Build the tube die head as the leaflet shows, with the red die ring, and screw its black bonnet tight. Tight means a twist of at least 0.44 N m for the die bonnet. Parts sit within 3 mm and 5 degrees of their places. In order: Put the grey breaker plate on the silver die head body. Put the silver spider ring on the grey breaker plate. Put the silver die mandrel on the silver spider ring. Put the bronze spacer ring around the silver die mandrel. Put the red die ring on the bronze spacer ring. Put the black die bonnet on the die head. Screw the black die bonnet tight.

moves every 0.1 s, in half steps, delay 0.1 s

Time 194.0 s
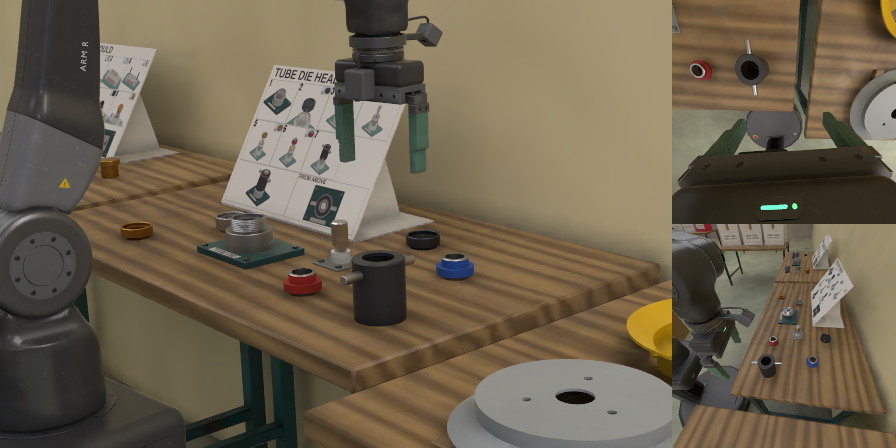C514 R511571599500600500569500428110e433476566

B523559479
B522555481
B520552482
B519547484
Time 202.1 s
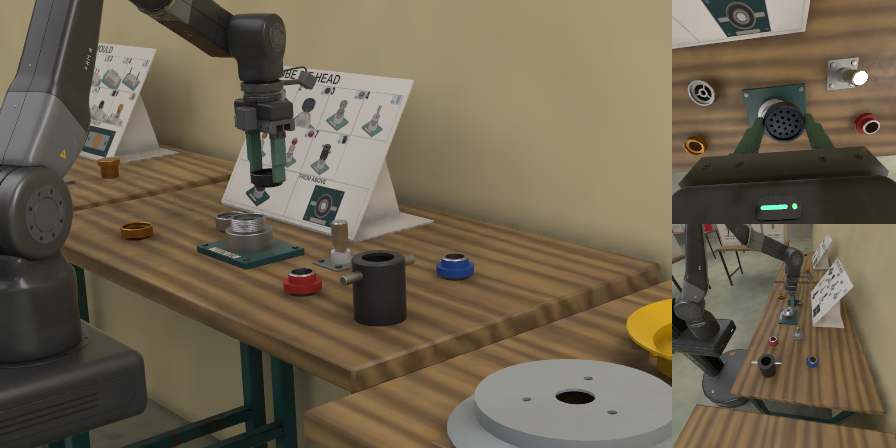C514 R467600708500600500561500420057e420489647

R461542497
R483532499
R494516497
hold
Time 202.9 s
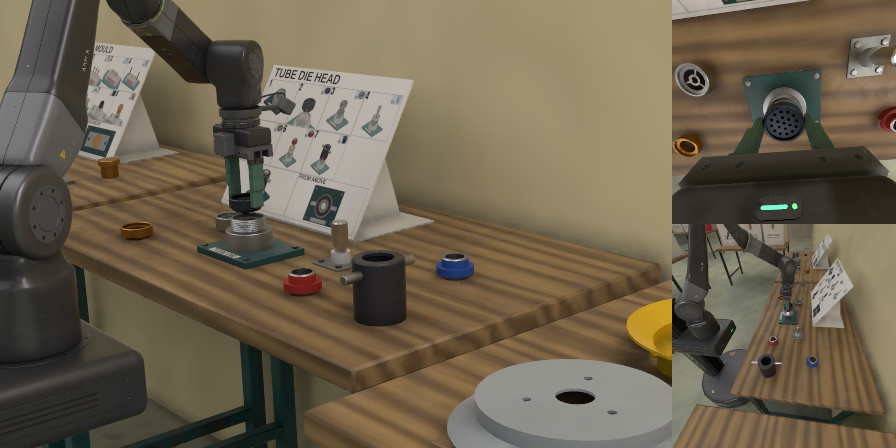C514 R459609708500600500561500420057e418491651

R502516496
R501512497
R499508498
R499508498
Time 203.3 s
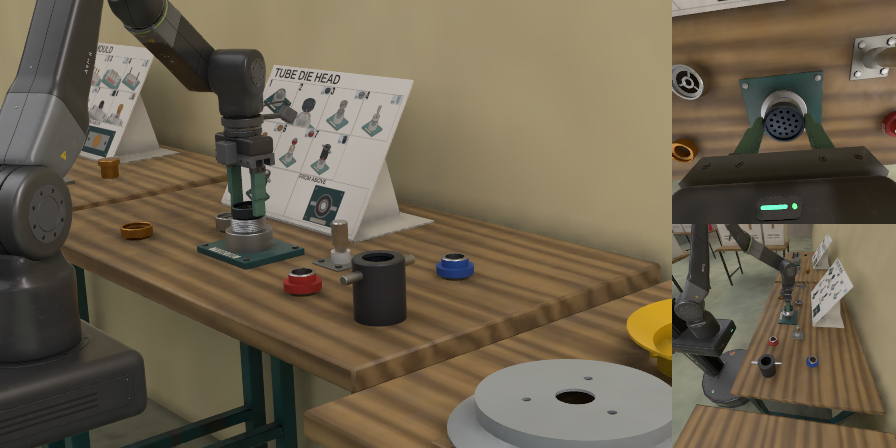C514 R460612708500600500561500420057e418492652

hold
hold
R502504499500500500523
hold
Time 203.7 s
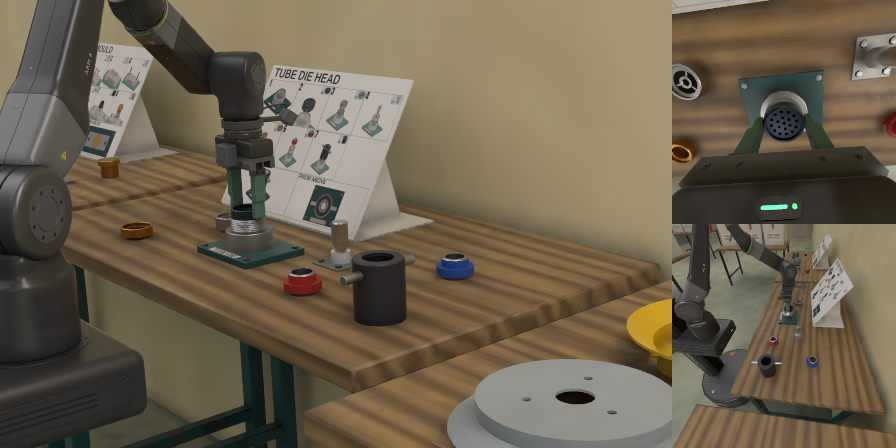C514 R460613708500600500561500420057e419492653

hold
hold
hold
hold
R499494498
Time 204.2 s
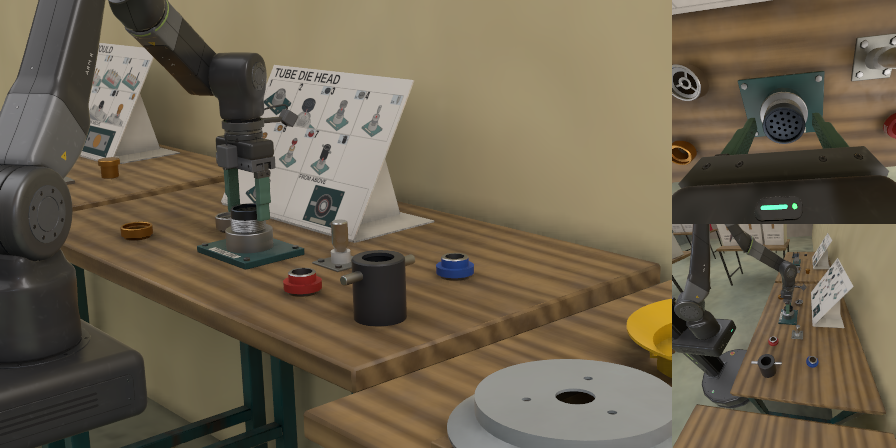C514 R460614708500600500561500420080e419493653

R497474502
R494456513
R485460546
R478478580
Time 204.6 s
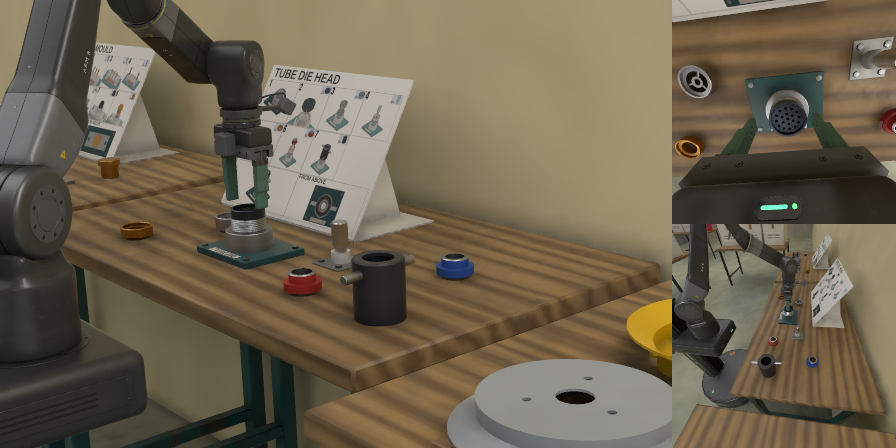C514 R459608710500600500561500420080e418491651

R472498598
R470508599
R472516598
R473522595502500499500
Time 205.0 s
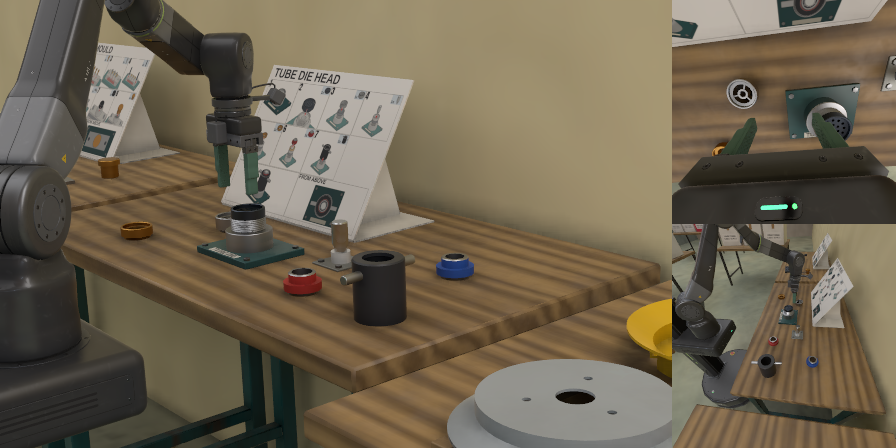C514 R453608732500600499561499420080e415498662

R475534580
R482542560
R490540534
R496532514
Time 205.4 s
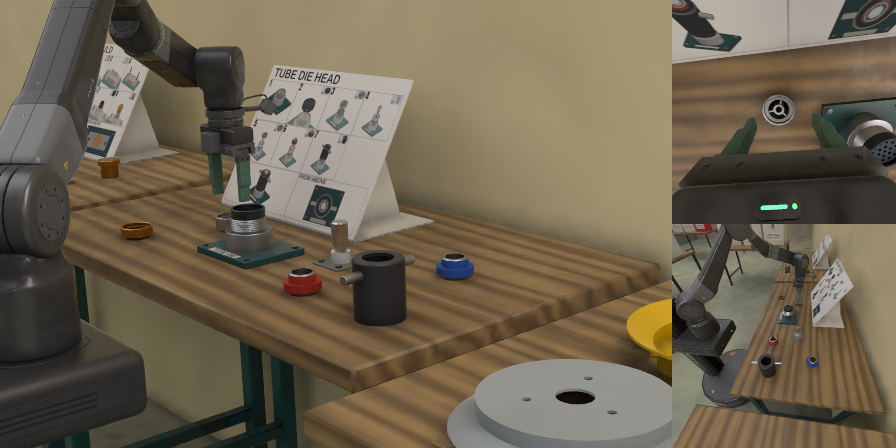C514 R448617748500600499561499420080e414511676

R498516501
hold
hold
R501498497
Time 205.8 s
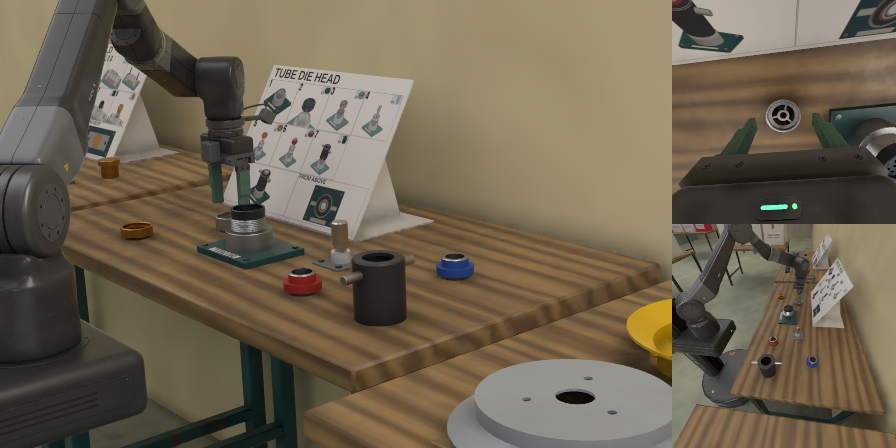C514 R448619749500600500561500420080e414512677

hold
hold
hold
R501498497
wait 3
R498518497
R496536498
R496540498
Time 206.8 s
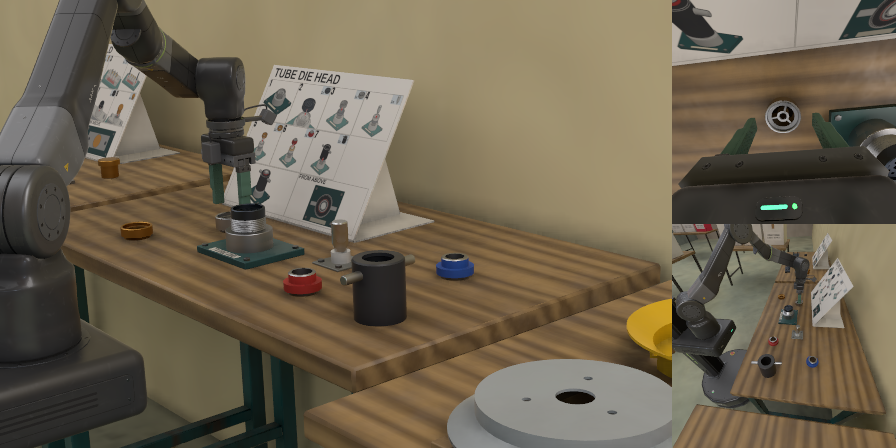C514 R448621749500600500561500420080e414513677

R498530497
R499514498
hold
hold
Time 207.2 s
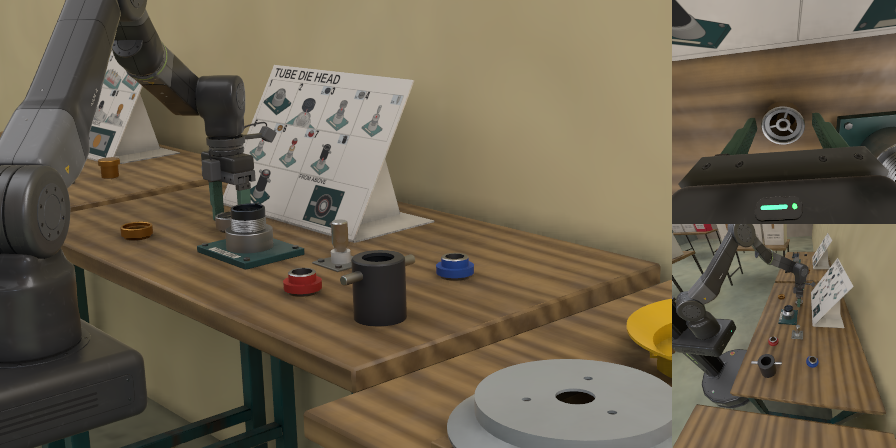C514 R448628749500600500561500420080e415516680

hold
R501498497500500500460
R501498497500500500460
R501498497500500500460
R499498498500500500460
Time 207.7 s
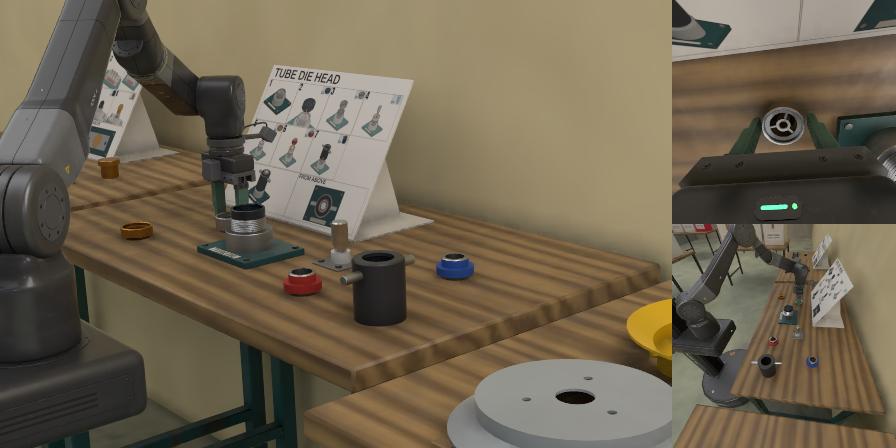C514 R448628749500600500561500420057e415516680

R499498498500500500490
R499498498500500500490
R500486493500500500490
R502462487
R508438467
R517426439
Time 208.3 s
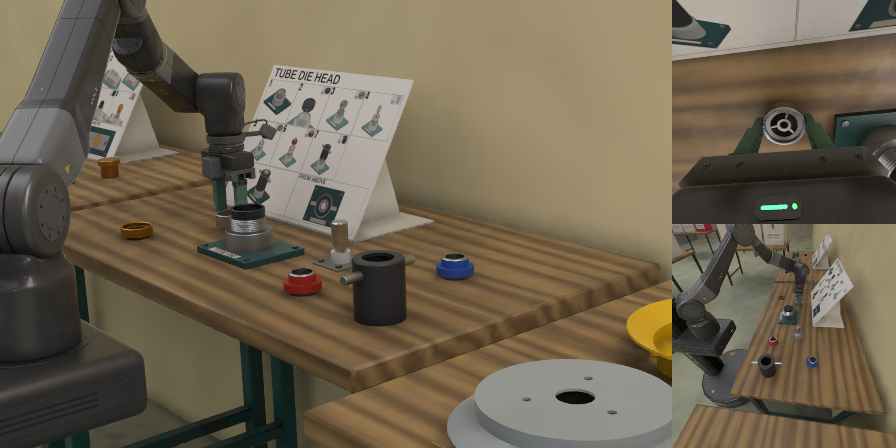C514 R448623747500600500561500420057e414511676

R523428417
R525434409
R524440407500500500500
R527444405
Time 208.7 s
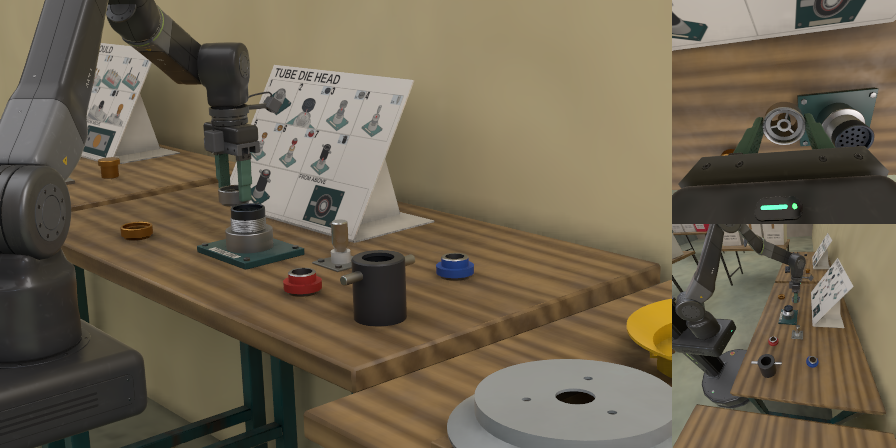C514 R453610732500600500561500420057e415500664

R526454406
R524470411
R518492432
R510512462
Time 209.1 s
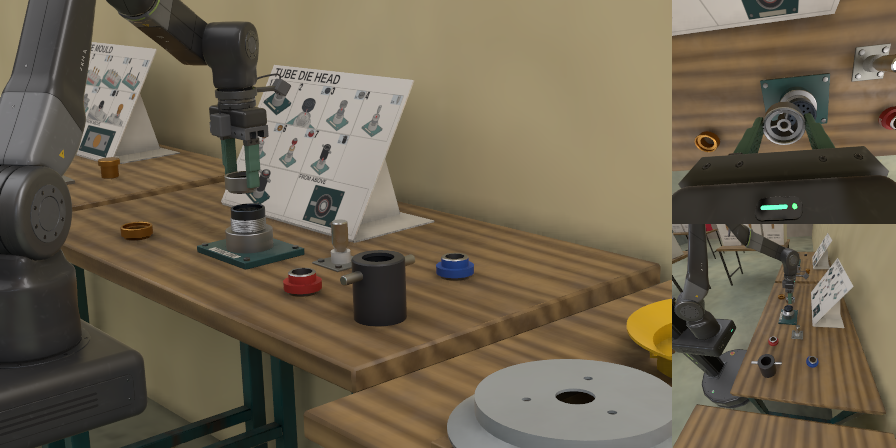C514 R458601713500600500561500420057e416489649

R504518484
hold
hold
hold
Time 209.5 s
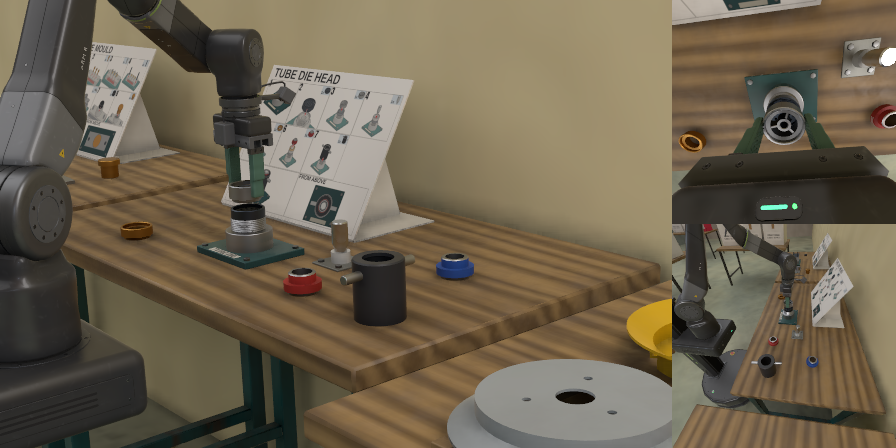C514 R460604708500600500561500420057e417489648

hold
R499508498
R500516500
R500518500
R499512498
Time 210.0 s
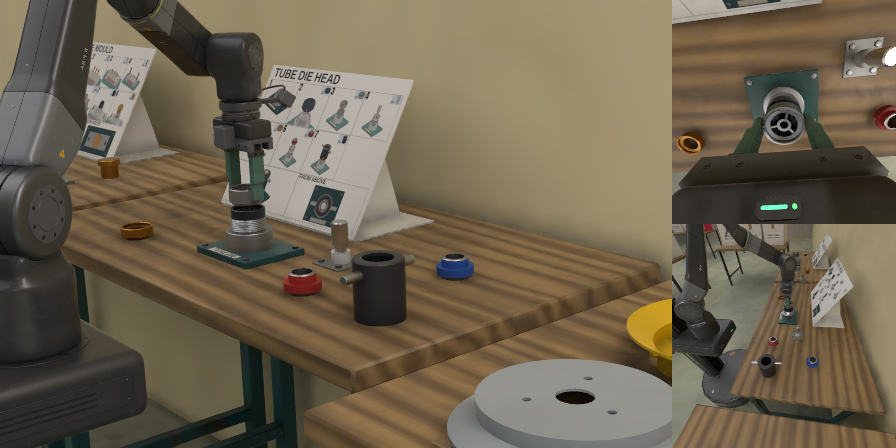C514 R460607708500600500561500420057e417490650

R500508496
R500506496
hold
R499500498
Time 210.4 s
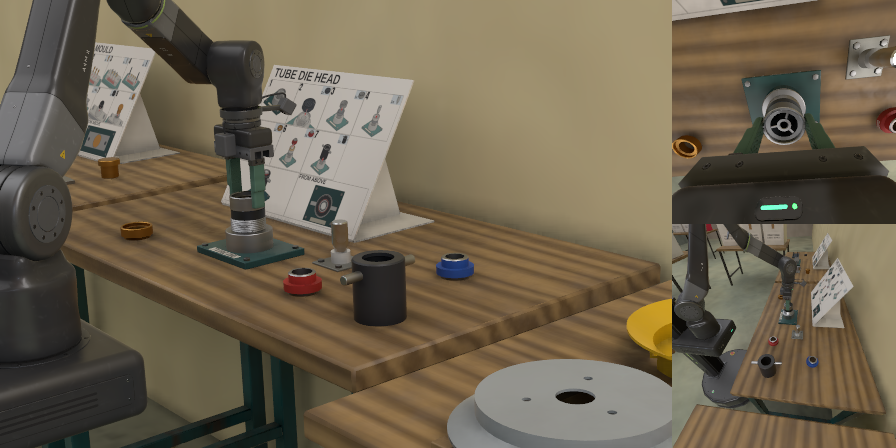C514 R460609708500600500561500420057e418491650

hold
hold
R499502498500500500515
hold
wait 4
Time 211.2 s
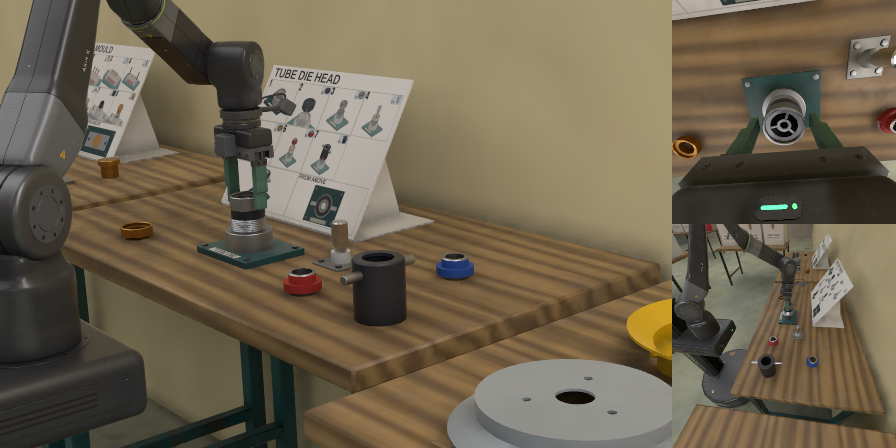C514 R459609708500600500561500420072e418491651

R501484497
R502460496
R521446485
R553448468
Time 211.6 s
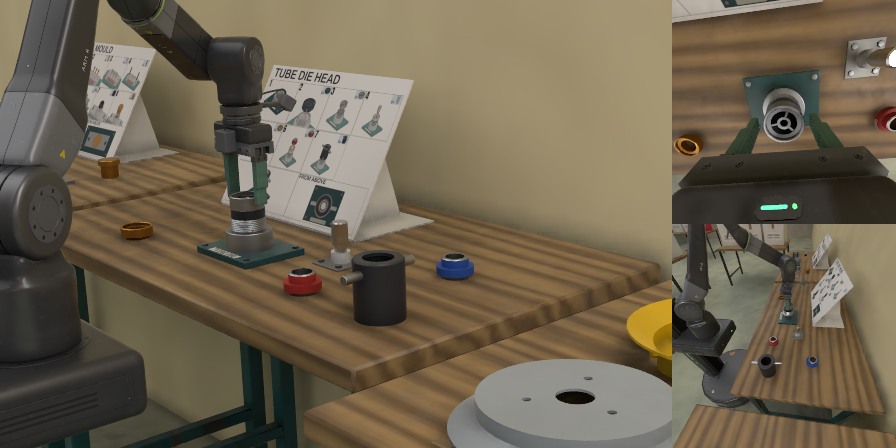C514 R460606708500600500561500420072e417490649

R579470456
R589494450
R592512448
R592522448
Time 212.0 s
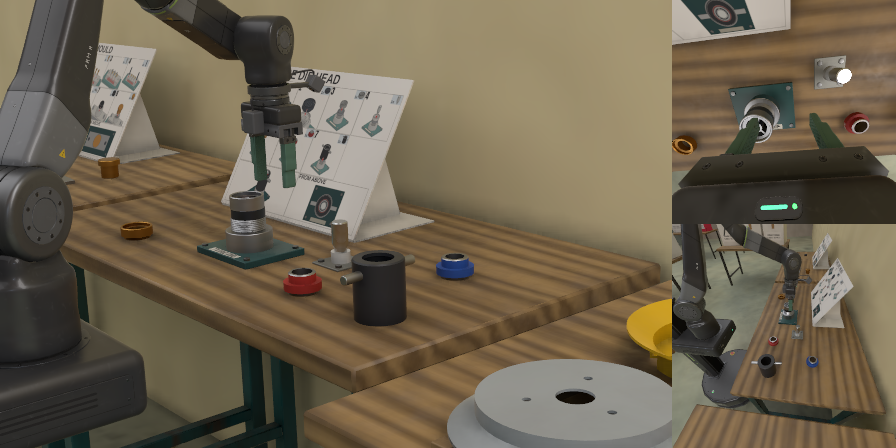C514 R477600698500600500561500420072e425489643

R587524451
R577524457
R557522466
R534522480
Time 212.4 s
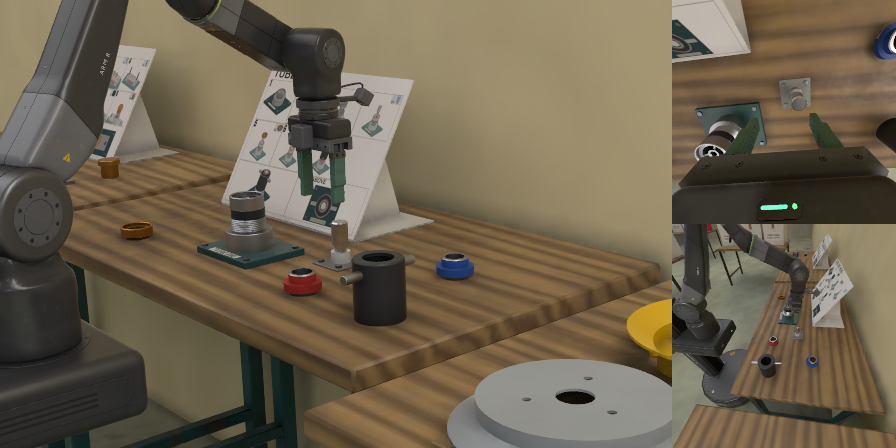C514 R493604690500600500561500420072e434492643

R515518491
hold
R499500498
hold
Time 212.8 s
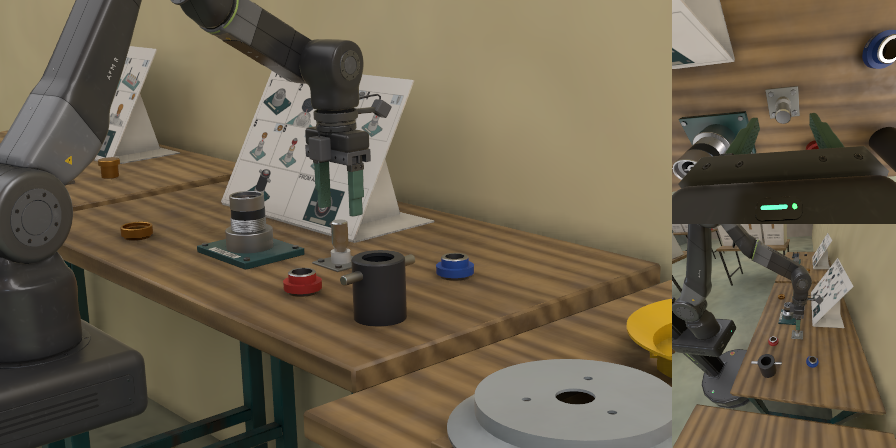C514 R498608687500600500561500420072e438494644

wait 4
R497500499
hold
hold
R499498498
